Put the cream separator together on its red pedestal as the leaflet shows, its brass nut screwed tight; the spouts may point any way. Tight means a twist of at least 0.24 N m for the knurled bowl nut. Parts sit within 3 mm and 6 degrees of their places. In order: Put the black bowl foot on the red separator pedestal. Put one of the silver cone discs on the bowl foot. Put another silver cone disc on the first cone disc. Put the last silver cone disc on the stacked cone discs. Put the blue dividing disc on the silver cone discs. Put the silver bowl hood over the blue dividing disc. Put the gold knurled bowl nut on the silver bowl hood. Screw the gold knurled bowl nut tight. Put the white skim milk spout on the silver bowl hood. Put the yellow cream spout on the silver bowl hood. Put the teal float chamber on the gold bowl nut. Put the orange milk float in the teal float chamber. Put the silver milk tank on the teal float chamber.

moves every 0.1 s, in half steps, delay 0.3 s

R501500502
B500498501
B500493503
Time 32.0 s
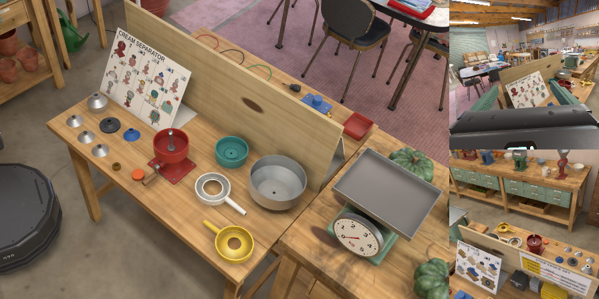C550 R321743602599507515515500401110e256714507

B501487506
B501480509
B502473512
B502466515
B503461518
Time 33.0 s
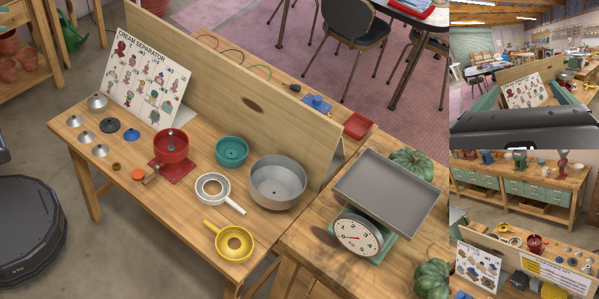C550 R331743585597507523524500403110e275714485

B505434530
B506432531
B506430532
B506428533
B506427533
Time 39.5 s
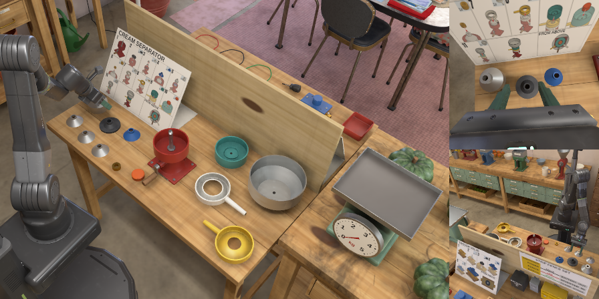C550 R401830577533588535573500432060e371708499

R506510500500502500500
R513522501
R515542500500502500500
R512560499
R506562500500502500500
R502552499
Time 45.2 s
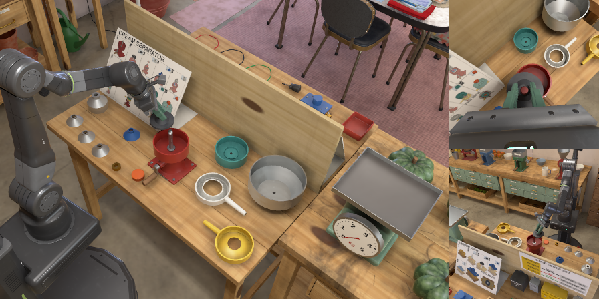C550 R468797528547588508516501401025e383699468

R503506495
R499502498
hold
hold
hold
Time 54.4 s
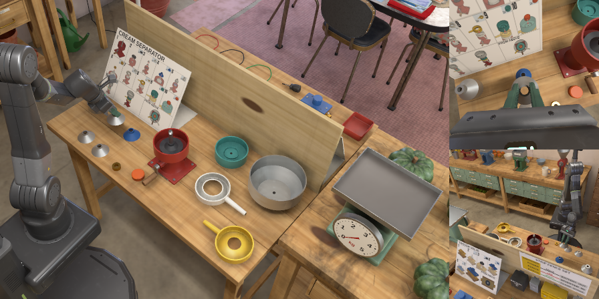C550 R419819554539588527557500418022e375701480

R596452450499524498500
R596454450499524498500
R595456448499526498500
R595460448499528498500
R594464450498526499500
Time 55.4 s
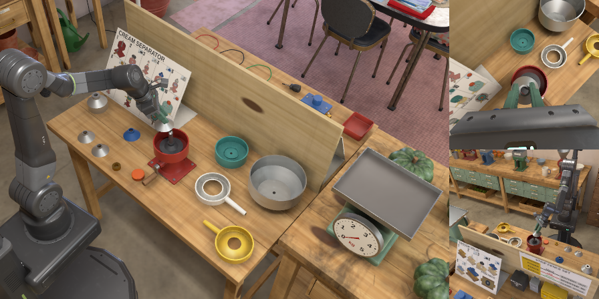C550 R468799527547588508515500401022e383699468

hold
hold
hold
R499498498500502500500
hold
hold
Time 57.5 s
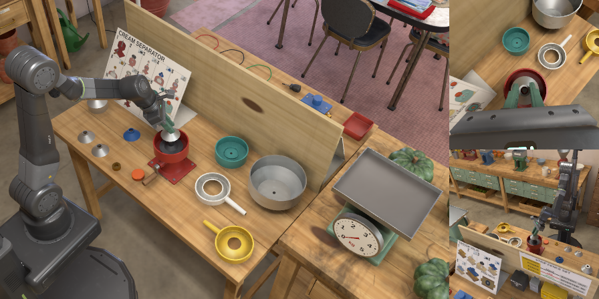C550 R472810525548588505511500401022e391702476

R499538498
R498524499
R498514499
R498506499
hold
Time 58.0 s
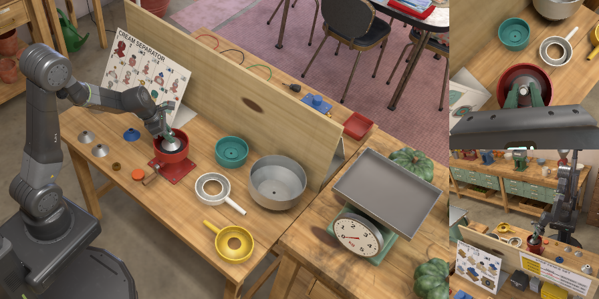C550 R472822525548588505511500401022e396705482

hold
R498500499500500500520
hold
hold
hold
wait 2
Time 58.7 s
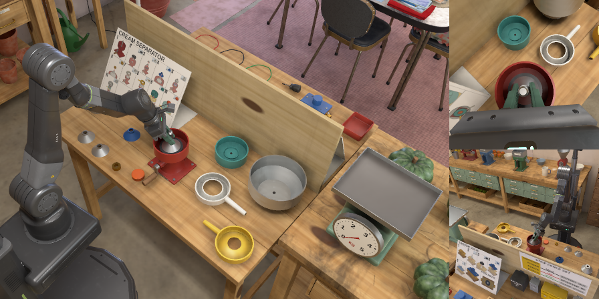C550 R472824525548588505511500401022e397705483

R498492499
R496478499
R481460499500498500500
R461448501500496500500
R438448507500492500518
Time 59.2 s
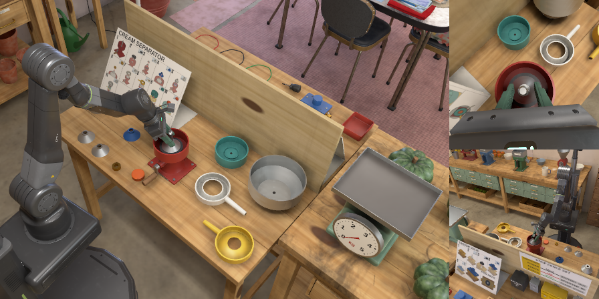C550 R472823525548588505511500401042e396705482

R418460517500486500500
R405480525500480500500
R401502532501476502500
R402520536501474502500
R405530540501474502500
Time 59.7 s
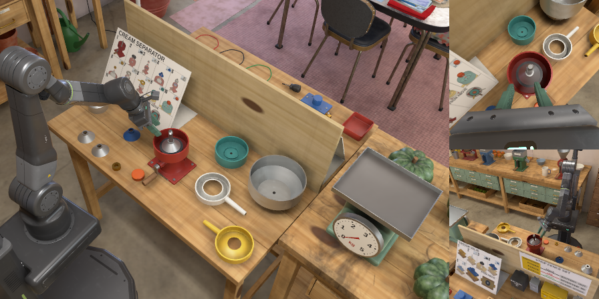C550 R454811529547587510521500402057e382700471

R409538539499472502500
R410544540499472502500
R410546540501472502500
R410546540501472502500
R412546540501472502500
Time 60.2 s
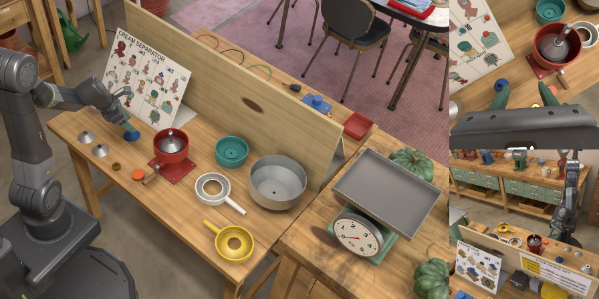C550 R431818538543588520542499409060e377699471

R412546540501472502500
R409548539501472502500
R409548539501472502500
R411550538501474502500
R413550537501474502500
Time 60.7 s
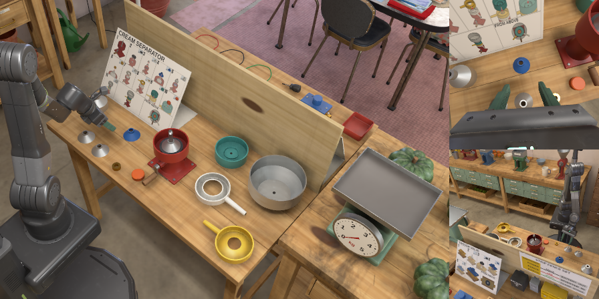C550 R407830549537588530564499423060e374702482

R422548533499476502500
R439542526499480504500
R459532516501486504500
R479524506
R490514503
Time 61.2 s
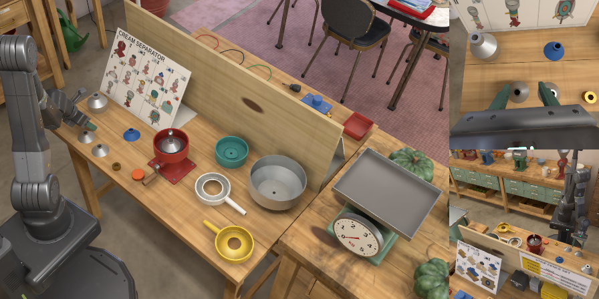C550 R385843559529588537579499439060e370708498

hold
R499500498500498500500
hold
hold
hold
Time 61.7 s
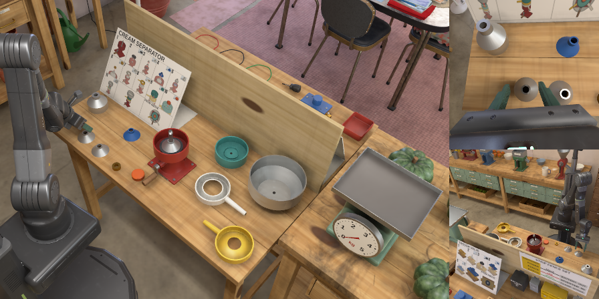C550 R381847561527588538582500443060e369711504

hold
hold
R502498499
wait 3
R502510499500500500483
R504522499
R504528499
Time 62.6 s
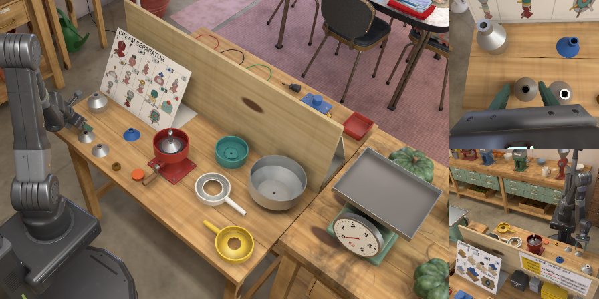C550 R381847561527588539582500443060e370711504

R501526498
R501520498
R501514498
hold
hold
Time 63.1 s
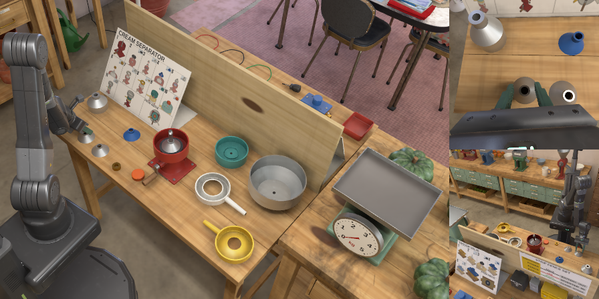C550 R381853561527588538582500443043e372715510

hold
R500498500501500502470
R500500500
hold
hold
hold
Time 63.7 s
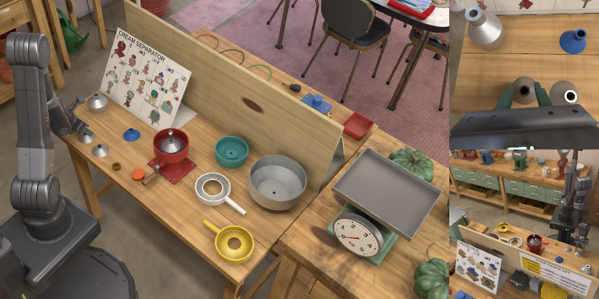C550 R382854561526588539582500443043e373716512

hold
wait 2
R505484496500502500500
R513468494500504500500
R531450485500508500500
R552438479500514500500
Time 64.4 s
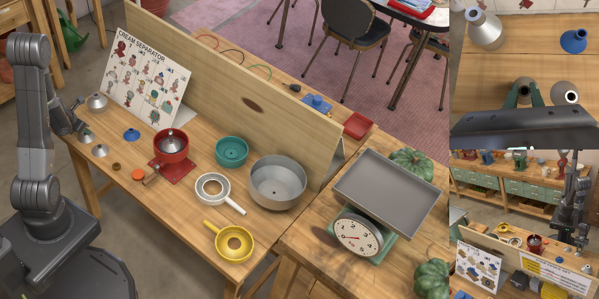C550 R382854561526589538582500443024e374716512

R571434471500518500500
R580438467499522498500
R586440465499524498500
R588442465499524498500
R590446464499524498500
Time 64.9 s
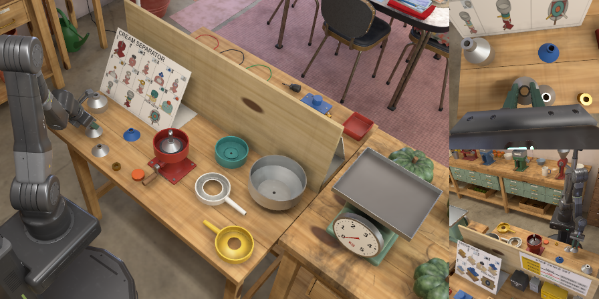C550 R394840556529589535575502434024e373708497

R590448464499524498500
R590448464499524498500
R590446464499526498500
R590446464499526498500
R590448466498526499500
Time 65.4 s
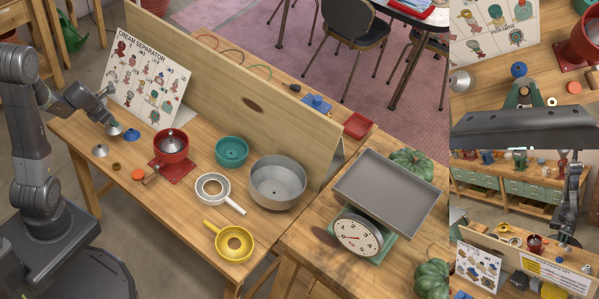C550 R418825547536589529559502420024e376701480

R590448466498524499500
R590446464499524498500
R591448463499526496500
R591450463498526499500
R593454463498526499500
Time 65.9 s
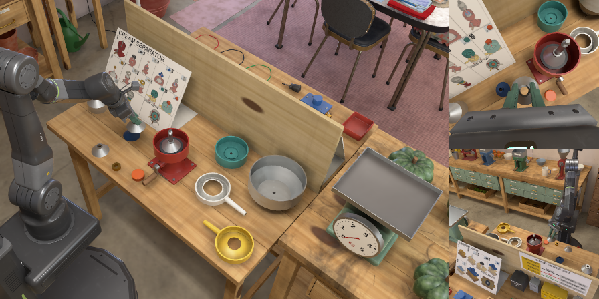C550 R442811538542589519540501408024e378699470

R590460464499524498500
R578474467499522498500
R561488474499518498500
R537502485499510498500
R516510491498504499500
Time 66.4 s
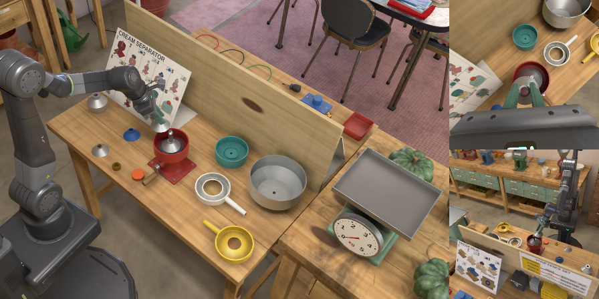C550 R465800528545589509519501402024e382699468

hold
hold
hold
hold
hold
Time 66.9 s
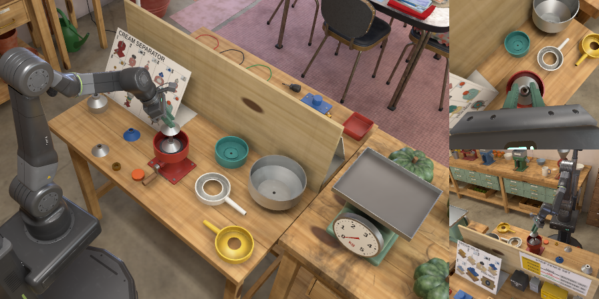C550 R472800525546588505512500401024e386700471

hold
hold
R498500501
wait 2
R498498499
hold
R498502499
R499516498
R500532500
R500540500
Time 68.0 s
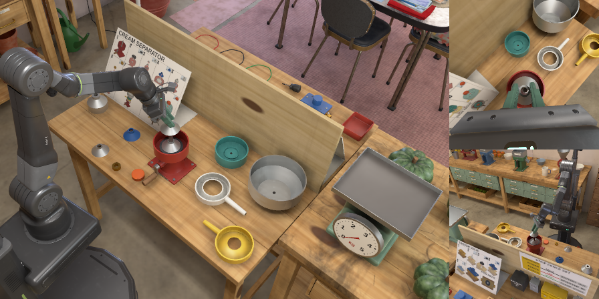C550 R472800525546588505512500401024e386700471

R500540500
R498544499
R498550499
R498552499
R499548498
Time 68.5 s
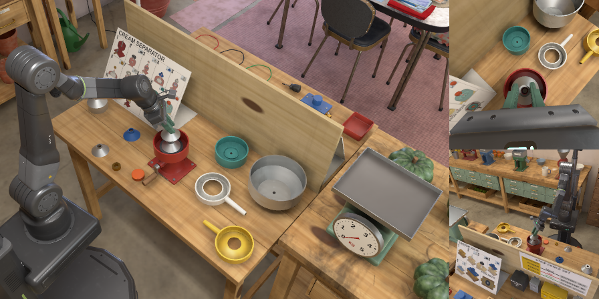C550 R472810525546588505512500401024e390702475

R499534498
R498520501
hold
R498502499
hold
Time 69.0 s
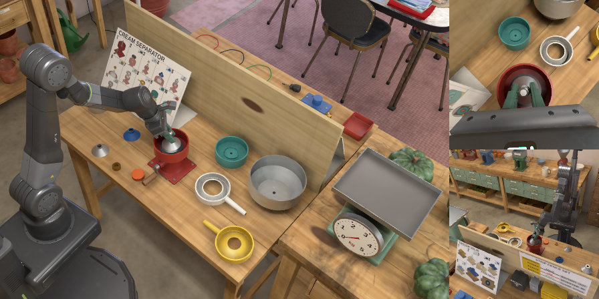C550 R472822525546588505512500401024e395705481

hold
R499500498500500500518
hold
hold
hold
hold
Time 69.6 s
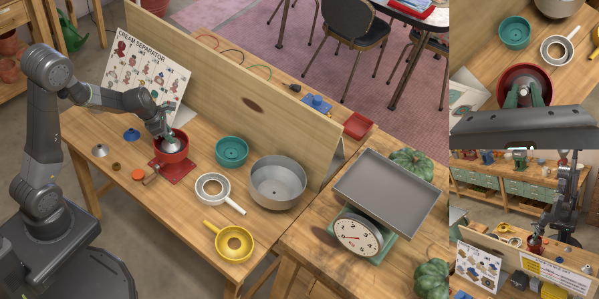C550 R472822525546588506512500401024e396705482

hold
R496490499
R491476498
R477460498500498500500
R454448501500496500500
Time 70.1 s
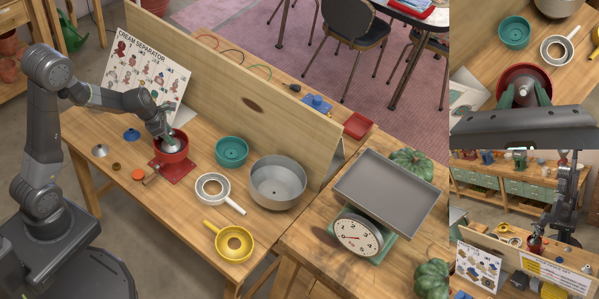C550 R472822525546588506512500401042e396705482

R428454504500490500518
R408474512500484500500
R399500518501478502500
R400522522501476502500
R403538524500474500500
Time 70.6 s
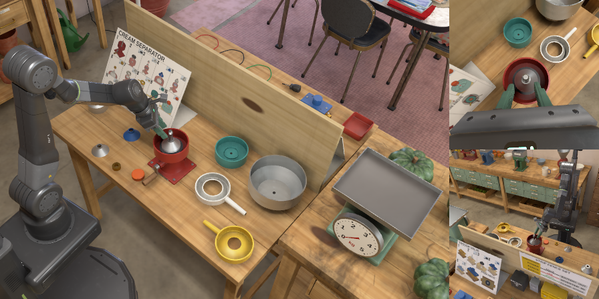C550 R463812526546588508516500401042e386701473

R405550525500474500500
R407556525501474502500
R410558526501474502500
R412560525501474502500
R412562525501474502500
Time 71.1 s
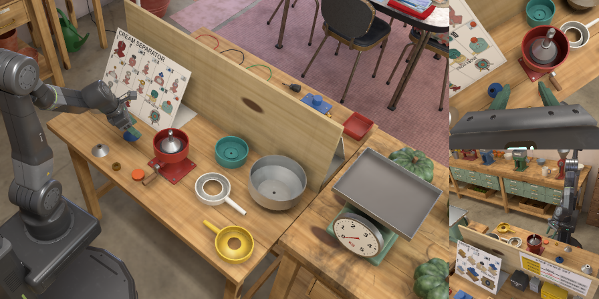C550 R437818532544588517537500407060e378699470

R413562525501474502500
R413564525499474504500
R421562521499476504500
R435554514501480504500
R459540508501488504500
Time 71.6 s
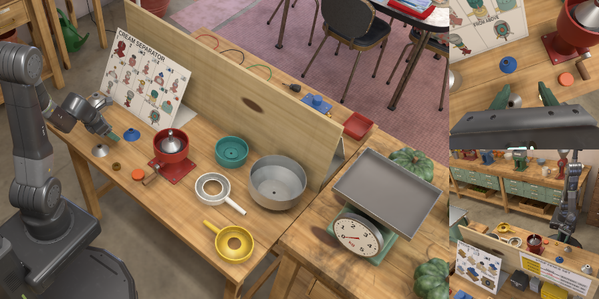C550 R413834539539588527558499418060e378702483

R478526504501494502500
R490516503501496502500
hold
hold
hold
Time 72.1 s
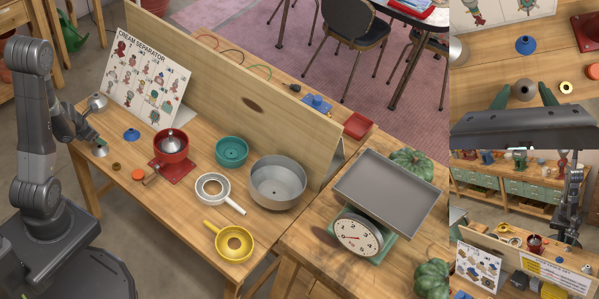C550 R399846543534588532569500427060e380708497

hold
hold
R499510498500500500483
R499522498
R502528499
R502526499
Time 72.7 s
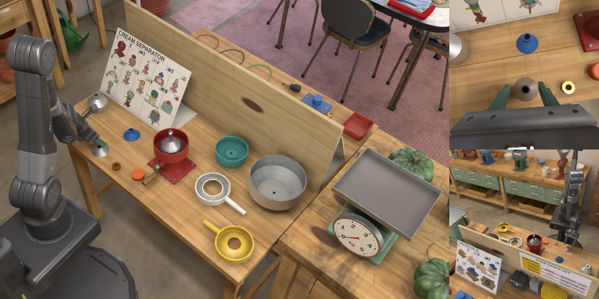C550 R398847543533589532569501428060e382709498

R499522498
R499514498
R499506498
hold
hold
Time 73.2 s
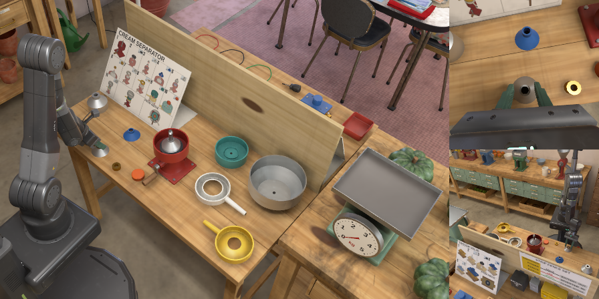C550 R398854543533589532569500428043e385713505

R499500498500500500470
hold
hold
hold
hold
hold
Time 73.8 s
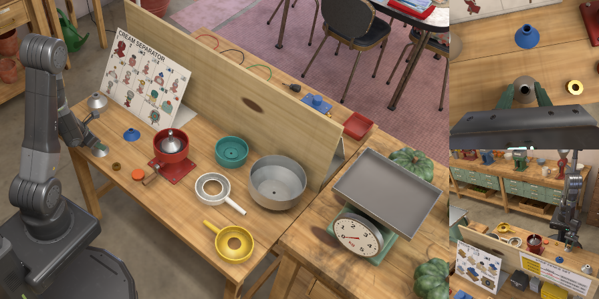C550 R398855543533589532569500428034e386714506

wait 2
R500484500
R501466498
R507446496500502500500
R513432494500504500500
R521426494500506500500
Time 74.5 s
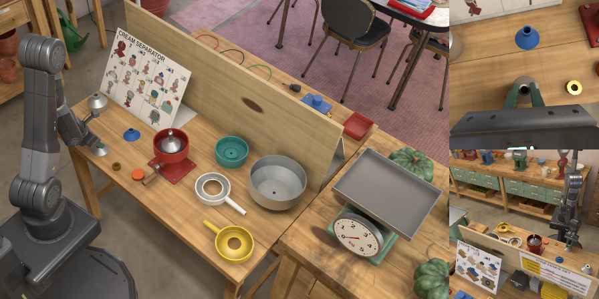C550 R398851543533589532569500428024e384711502

R531428491499508498500
R538432489499510498500
R552430485499514498500
R568428483499518498500
R577432480499522498500
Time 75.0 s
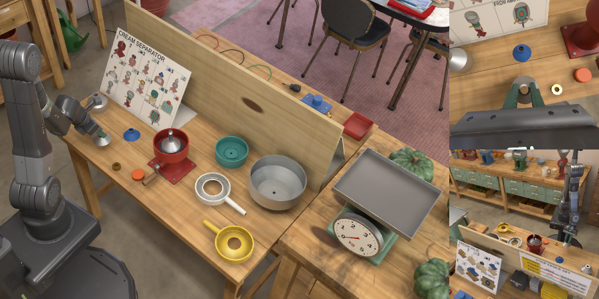C550 R404834542534589531566501425024e376703485

R586436480498524499500
R592442480498524499500
R595450477499524498500
R597452476499524498500
R597452476499526498500
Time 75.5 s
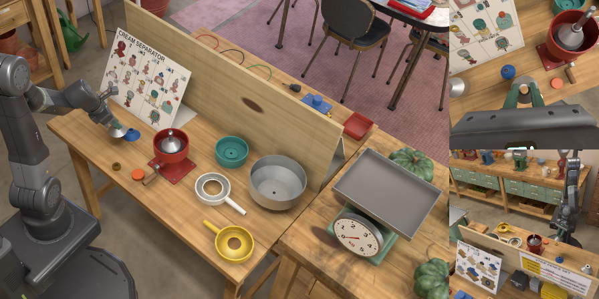C550 R423817537539589524552501414024e374699466

R598454478498526499500
R599458476498526499500
R599462476499526498500
R597466476499526496500
R586478480497522497500
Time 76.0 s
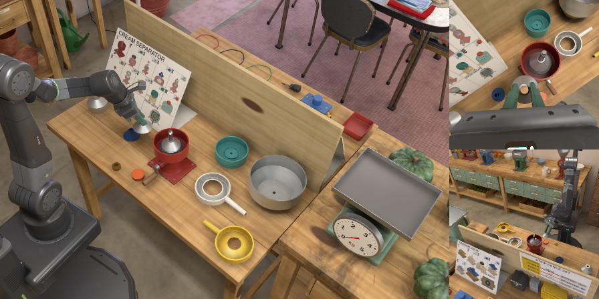C550 R449804531543589515532501405024e377698464

R568492483498518499500
R542504488499512498500
R519510493
R505508496
hold
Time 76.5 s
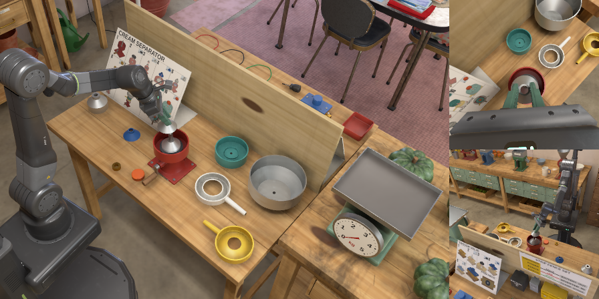C550 R470799526545589506513500401024e384700469

hold
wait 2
R499514498
R498530499
R498538499
R499538498
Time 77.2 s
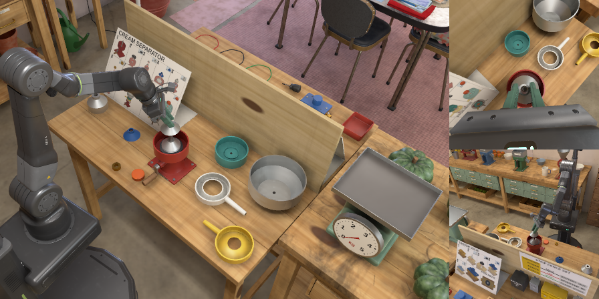C550 R472800525546589506512500401024e386700471

R499542498
R500544500
R498546501
R498542499
R498530499
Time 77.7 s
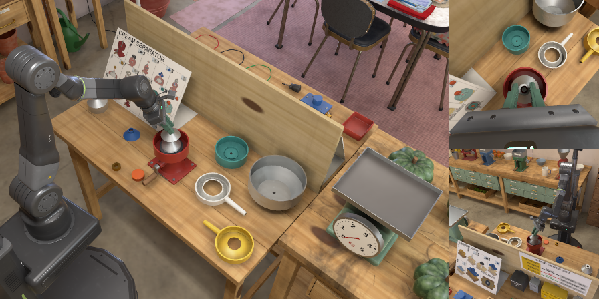C550 R472810525546589505512500401024e390702475

R499516498
R499506498
hold
hold
R498500499500500500518
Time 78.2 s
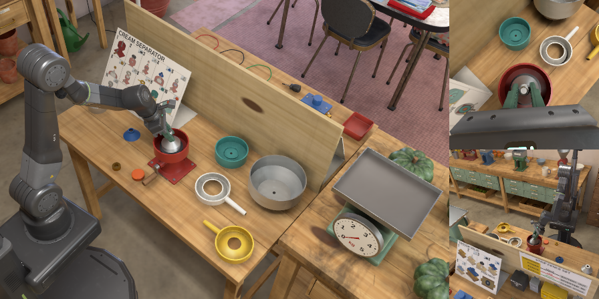C550 R472820525546589505512500401024e395704480

hold
hold
hold
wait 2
R498492501
R496482499
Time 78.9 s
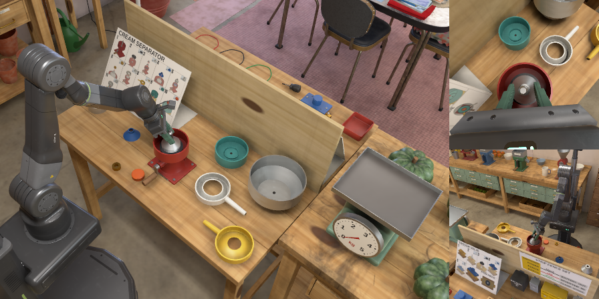C550 R472820525546589505512500401042e395704480

R485474498
R471470500500498500500
R447482505500492500518
R418504511500486500500
R403526517500480500500
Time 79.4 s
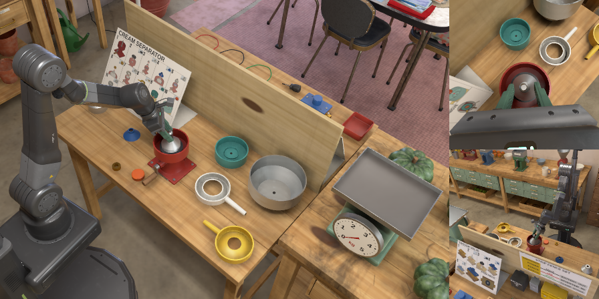C550 R470816525546589506512500401042e392703478

R400542522500478500500
R408552535502478499500
R417556551502476499500
R429558566500476500500
R444556581500476500500
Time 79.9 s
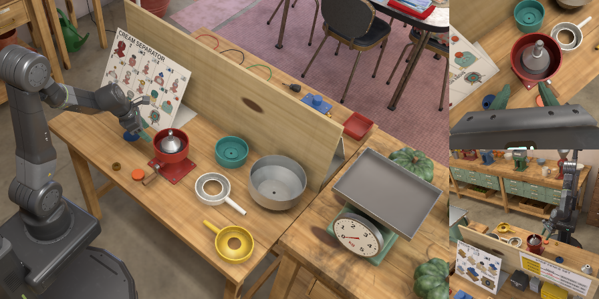C550 R447821530545588512527500404060e384701475

R457556591501478502500
R467554597502478501500
R473550589502480501500
R481546570500484500500
R487538548502490499500
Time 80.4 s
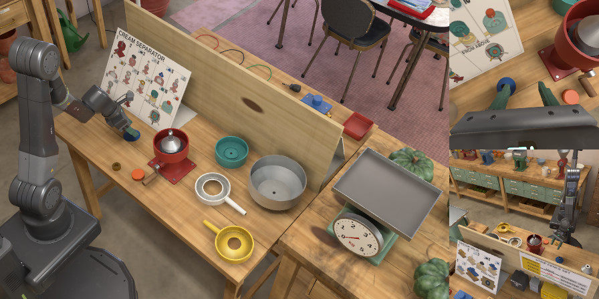C550 R431836550542588522547499412060e385706492

R493526525
R498514509501498502500
hold
hold
R499498498
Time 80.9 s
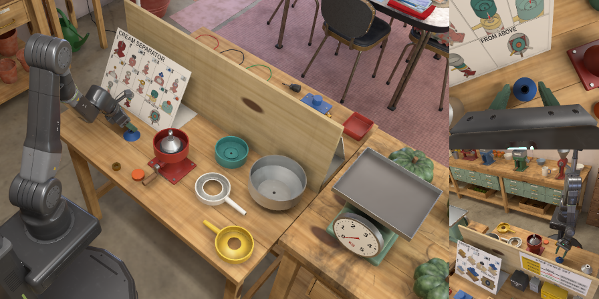C550 R427847564540588526555500417060e388715508

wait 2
R501510498502500499483
R501520498
R501526498
R500526500
R499522498
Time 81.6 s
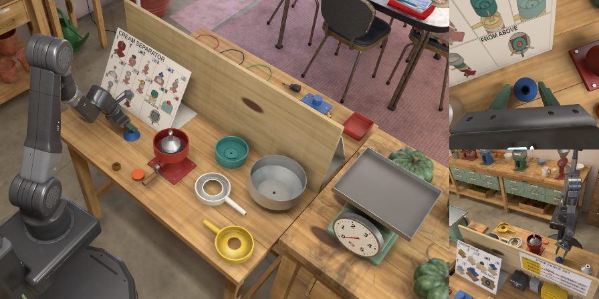C550 R427848564540588527556500417060e389716509

R499512498
R498504499500498500500
hold
R499500498
R499500498500500500470
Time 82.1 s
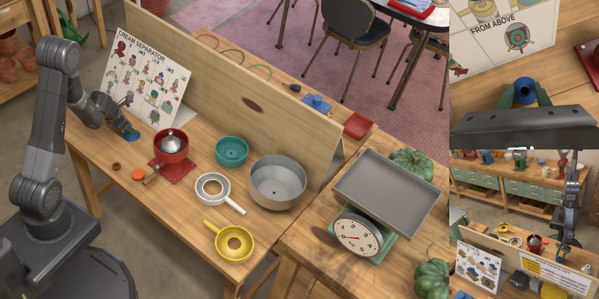C550 R428854564540588527555500417043e393720513

hold
R499498498
hold
hold
hold
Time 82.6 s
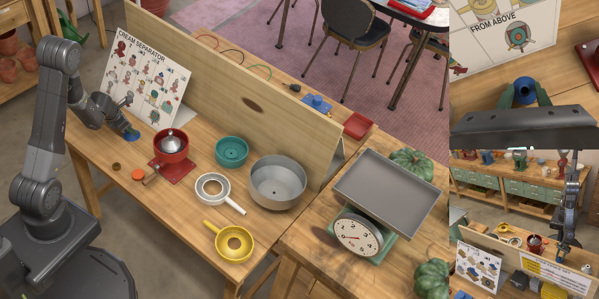C550 R427854565539588527556500417043e394720513

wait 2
R499482498
R501462498
R505438495500502500500
R510418491
R516406483499506498500
